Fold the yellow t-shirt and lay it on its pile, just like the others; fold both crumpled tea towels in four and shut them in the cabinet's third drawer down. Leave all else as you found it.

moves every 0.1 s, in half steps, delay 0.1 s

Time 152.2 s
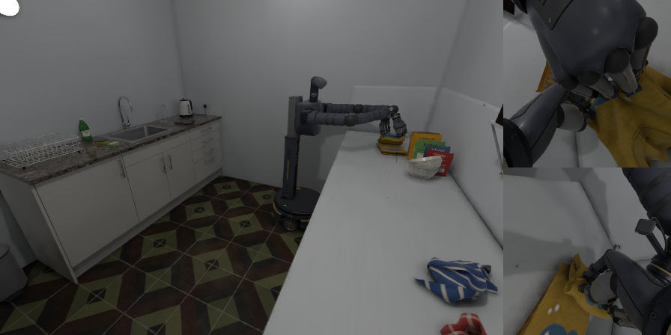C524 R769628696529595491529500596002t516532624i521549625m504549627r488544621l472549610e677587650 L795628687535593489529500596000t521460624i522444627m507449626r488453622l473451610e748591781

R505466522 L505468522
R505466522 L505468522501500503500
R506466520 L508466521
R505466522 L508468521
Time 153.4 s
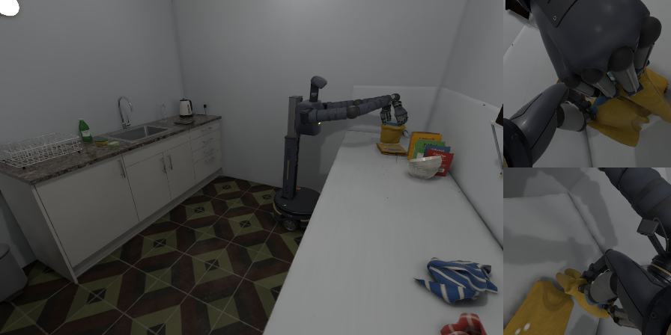C524 R772609708528595491529500596002t516532624i521549625m504549627r488544621l472549610e682577662 L799609699532594490529500596000t521460624i522444627m507449626r488453622l473451610e748583787

R492520479e491504481 L494520480501500498500e501502494
R493524477 L494524480
R494522480 L492522479
R493522481 L492524479498500499500
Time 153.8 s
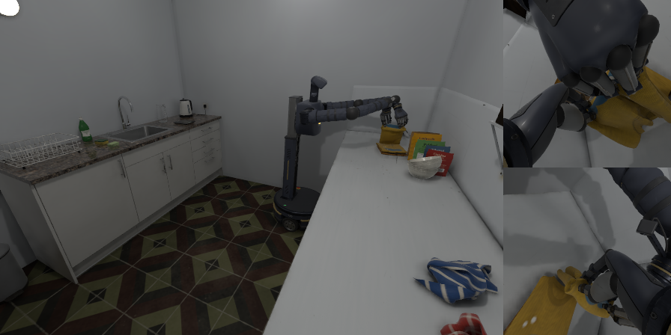C524 R771613703529595491529500596002t516532624i521549625m504549627r488544621l472549610e680579657 L797613694533594490529500596000t521460624i522444627m507449626r488453622l473451610e748584784

R492524479 L492524479
R493524477 L494524480499500497500
R492524479 L494522480
R491522481 L494522480
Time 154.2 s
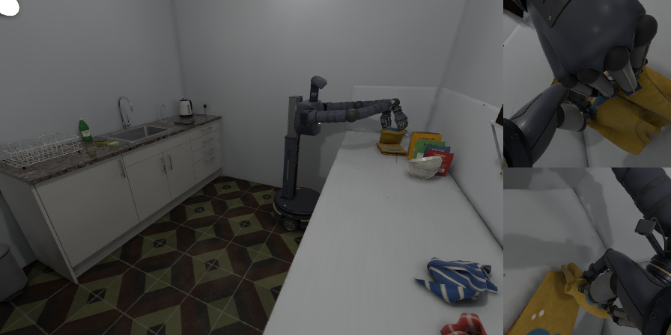C524 R769618698529595491529500596002t516532624i521549625m504549627r488544621l472549610e678582653 L796618690534593489529500596000t521460624i522444627m507449626r488453622l473451610e748586782

R493522481 L492522479
R494522480 L492524479
R494524480 L493522481499500497500
R494522480 L493524481
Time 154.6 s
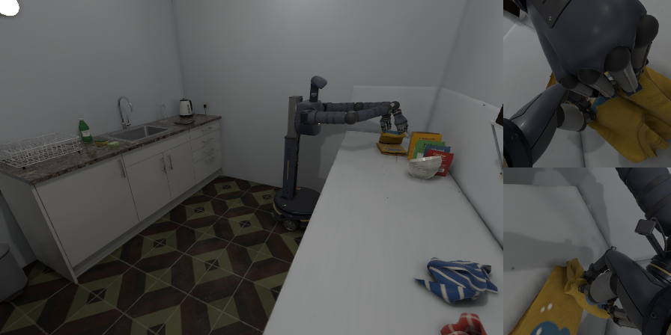C524 R768623695529595491529500596002t516532624i521549625m504549627r488544621l472549610e677585650 L795623686534593489529500596000t521460624i522444627m507449626r488453622l473451610e748588780

R492522479499500497500 L492524479
R491522481 L494522480
R494522480e489504486 L493520481
R496512489e493498492 L497514488499500497500
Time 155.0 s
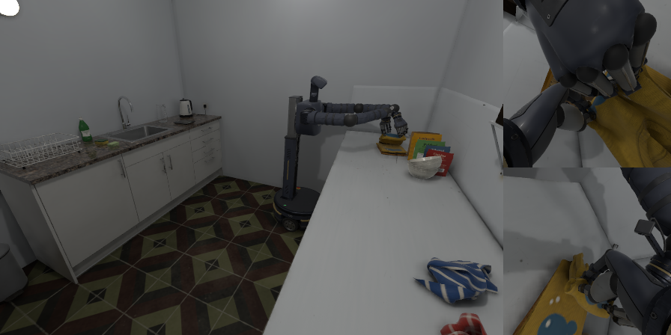C524 R766628690530595491529500596002t516532624i521549625m504549627r488544621l472549610e674588646 L793628681535593489529500596000t521460624i522444627m507449626r488453622l473451610e747591776

Re497500497 L499504497e501498498
Le502494501
L499498502
hold
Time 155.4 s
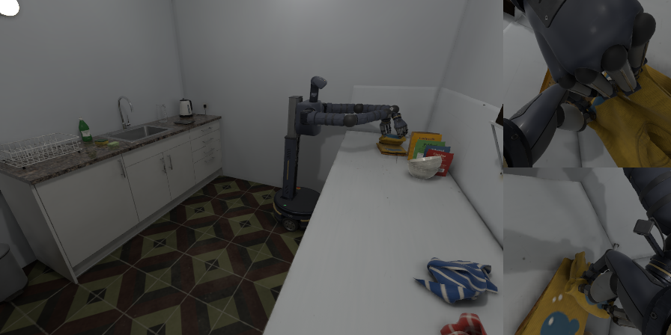C524 R766629689530595491529500596002t516532624i521549625m504549627r488544621l472549610e673588646 L793629681536593489529500596000t521460624i522444627m507449626r488453622l473451610e747591776

R501498498
hold
hold
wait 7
R496500494 L497500492
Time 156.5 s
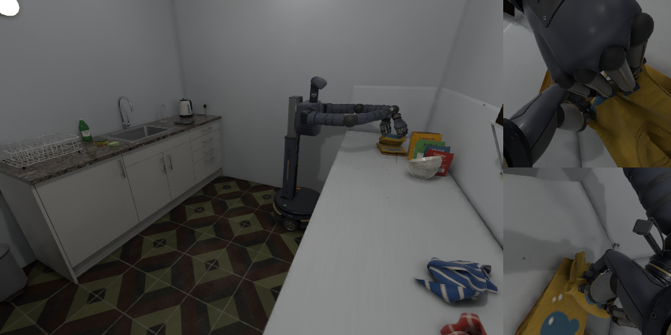C524 R766629689530595491529500596002t516532624i521549625m504549627r488544621l472549610e674589646 L793629680536593489529500596000t521460624i522444627m507449626r488453622l473451610e747591776

R493500486 L495500487
R492500483 L494500484
R492500483 L494500484
R493500486 L494500484
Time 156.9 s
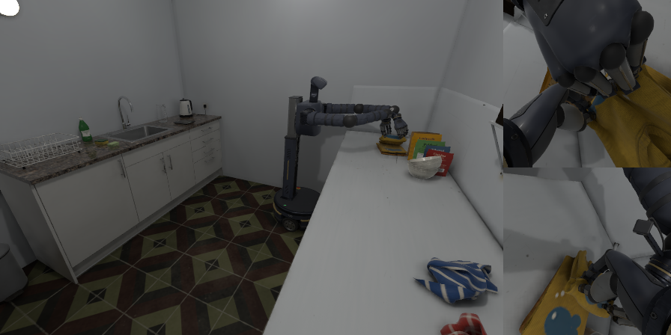C524 R765629686530595491529500596002t516532624i521549625m504549627r488544621l472549610e672589644 L792629677536593489530500596000t521460624i522444627m507449626r488453622l473451610e746591773

R493502486 L494502484
R493502486 L494502484
R494502484 L494502484
R493506486 L496506485
